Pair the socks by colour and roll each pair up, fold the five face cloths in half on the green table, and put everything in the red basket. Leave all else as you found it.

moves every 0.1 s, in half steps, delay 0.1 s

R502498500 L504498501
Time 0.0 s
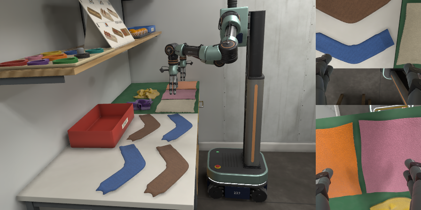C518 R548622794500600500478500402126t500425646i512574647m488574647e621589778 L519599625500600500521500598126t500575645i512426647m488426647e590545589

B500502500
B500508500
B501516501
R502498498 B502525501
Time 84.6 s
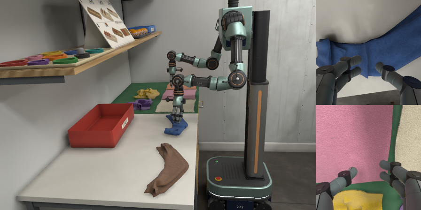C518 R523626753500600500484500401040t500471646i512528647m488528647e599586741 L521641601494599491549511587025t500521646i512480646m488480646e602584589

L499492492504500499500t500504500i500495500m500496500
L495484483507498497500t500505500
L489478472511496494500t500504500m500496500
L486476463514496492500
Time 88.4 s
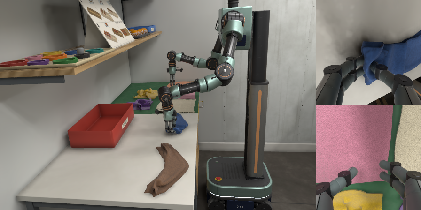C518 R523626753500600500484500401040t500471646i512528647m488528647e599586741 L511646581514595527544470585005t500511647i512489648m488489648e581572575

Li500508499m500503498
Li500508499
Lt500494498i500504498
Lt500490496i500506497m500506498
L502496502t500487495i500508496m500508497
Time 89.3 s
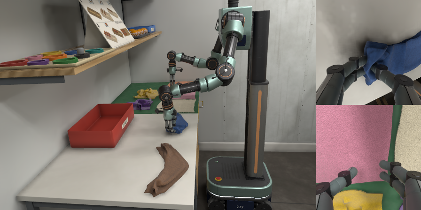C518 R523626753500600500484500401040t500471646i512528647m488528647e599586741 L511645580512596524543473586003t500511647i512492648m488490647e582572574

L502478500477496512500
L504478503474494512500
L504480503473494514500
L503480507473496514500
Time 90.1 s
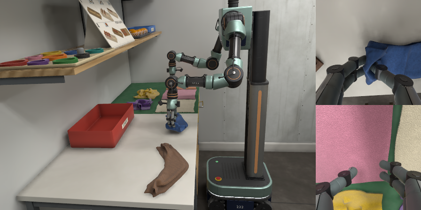C518 R523626753500600500484500401040t500471646i512528647m488528647e599586741 L512638581494599487540514590002t500510647i512492648m488490647e593575574

L511492518471500513500
L511496520472500511500
L510500522474500512500
L512502524471500513500
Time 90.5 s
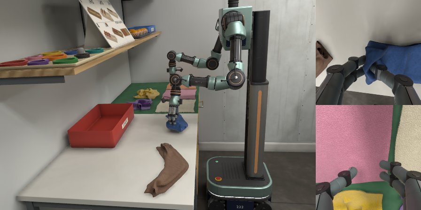C518 R523626753500600500484500401040t500471646i512528647m488528647e599586741 L513636585486594468538535586002t500510646i512492648m488490647e599582584

L512504524471500513500
L514508525471500513500
L512508524471500513500
L514512525471500513500
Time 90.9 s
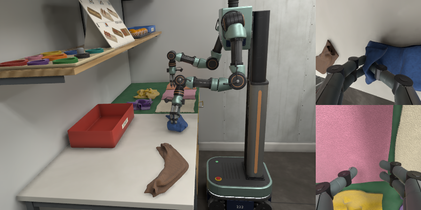C518 R523626753500600500484500401040t500471646i512528647m488528647e599586741 L515638589477583450534555576002t500509646i512491648m488490647e606588601

L512516523472500511500
L512518523474500512500
L511518518478500510500
L508516514482500507500
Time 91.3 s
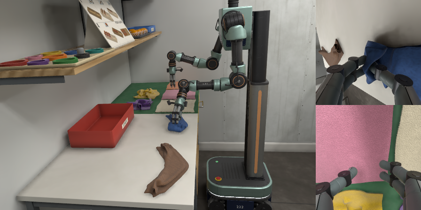C518 R523626753500600500484500401040t500471646i512528647m488528647e599586741 L517641594471570435528571564001t500509646i512491648m488490647e612590617

L505512509489500504500
L503506505493500503500
hold
L504500501
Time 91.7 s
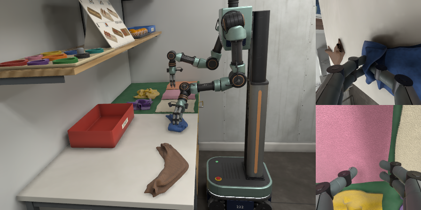C518 R523626753500600500484500401040t500471646i512528647m488528647e599586741 L518643595469564430526577559001t500509646i512491648m488489647e613590623

hold
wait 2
L500496498502500500500m500509496
L500494498t500494497i500506496m500505497
L503492496504500499500t500504499i500497498m500497499
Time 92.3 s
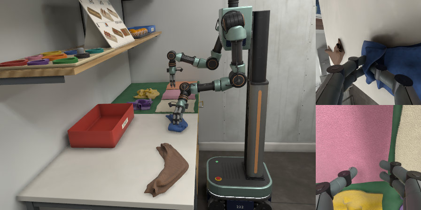C518 R523626753500600500484500401040t500471646i512528647m488528647e599586741 L518643596469565430526576559001t500509646i512491648m488489647e613590623

L503492496504500499500t500510499i500491498m500493499
L500494498t500511500i500490499m500492500
Lt500509500i500491500m500493500
Lt500504500i500496500m500497500
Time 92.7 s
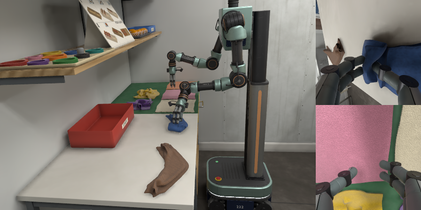C518 R523626753500600500484500401040t500471646i512528647m488528647e599586741 L518642595469566432527575561015t500517645i512485646m488484647e614590622

Lt500501500
Lt500499500
hold
L502498500502500498500
L504498503507500497500
L503498505513500494500
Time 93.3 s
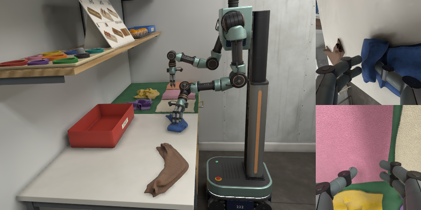C518 R523626753500600500484500401040t500471646i512528647m488528647e599586741 L518642595470567432527574561022t500520645i512481646m488481647e613590622

L507500507520500491500
L508498512526500488500
L509498516531500487500
L509496520533500486500
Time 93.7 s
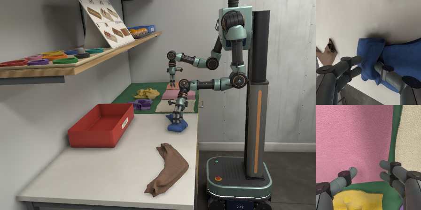C518 R523626753500600500484500401040t500471646i512528647m488528647e599586741 L519643597473575440530566569022t500520645i512481646m488481647e613590618

L511496520533500486500
L511494520531500485500
L507492516531500485500
L505488509531500487500
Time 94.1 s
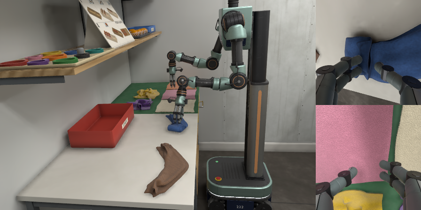C518 R523626753500600500484500401040t500471646i512528647m488528647e599586741 L521642602483591461537542583022t500520645i512481646m488481647e610590610

L502478500531500487500
L501470496531500487500
L497464491531500487500
L496466487529500487500
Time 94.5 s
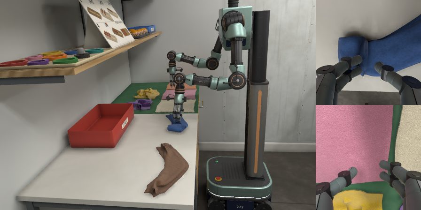C518 R523626753500600500484500401040t500471646i512528647m488528647e599586741 L522639603492598482540520590022t500520645i512481646m488481647e604587596

L493472481524500488500
L490480474520500491500
L487484469518498493500
L488488467513498494500
